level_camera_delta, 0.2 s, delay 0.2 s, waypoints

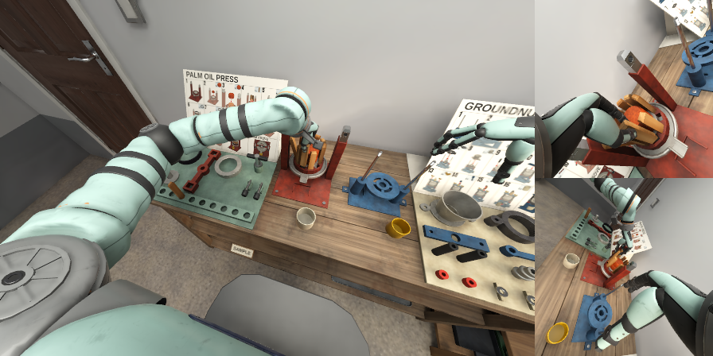R 361 276 216, 0 100 0, -67 0 74, 81, tips 13 -10 103, 18 89 104, 3 90 105. L 99 394 390, 0 100 1, -59 1 -81, 1, tips 14 -30 104, 13 -50 105, 6 -38 52. Base. Head 18 46. Camera 570, -4 81 58, 100 5 0

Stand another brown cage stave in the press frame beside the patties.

R499500500500501500500t500500500i500500500 L501520501501500500499t501492497i501507498m500500500 B500499500 E499500
